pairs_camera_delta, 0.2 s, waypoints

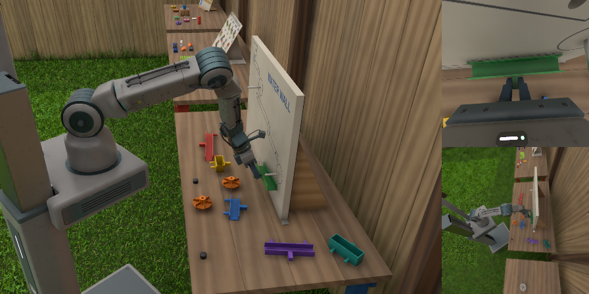R 137 104 1527, 45 79 41, 14 39 -91, 13. Base. Camera 967, 2 -86 -52

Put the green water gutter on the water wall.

position x=+6 y=-1 z=+0 rotation rx=+0.1 ry=+0.2 rz=-0.4 grip=-13
